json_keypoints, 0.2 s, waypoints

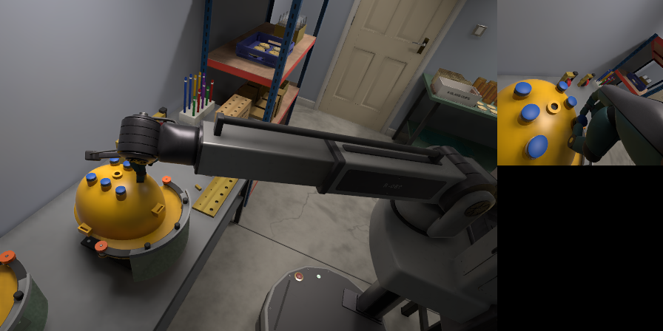R 755 269 273, 3 -4 -100, 59 -81 5, 1, tips 18 32 104, 18 63 105, 7 33 70, -8 28 64, -17 31 57. Base. Camera 395 671 782, 18 -74 -65, -91 -38 18
{"arm": {"points": [752.2, 273.3, 393.0, 749.2, 277.1, 272.6, 761.4, 260.3, 273.6], "thumb": [18.1, 31.8, 103.9], "index": [18.3, 62.6, 104.9], "middle": [7.0, 32.6, 69.9], "ring": [-8.1, 28.4, 64.2], "little": [-17.2, 31.0, 56.8]}, "base": [0.0, 0.0, 0.000]}

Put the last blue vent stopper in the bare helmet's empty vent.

{"arm": {"points": [752.5, 273.2, 389.8, 749.7, 276.7, 269.4, 761.5, 260.6, 270.4], "thumb": [18.1, 33.8, 102.4], "index": [19.4, 56.5, 101.8], "middle": [7.0, 32.2, 70.7], "ring": [-8.1, 28.4, 63.3], "little": [-16.4, 31.1, 57.6]}, "base": [-0.1, -0.2, 0.000]}
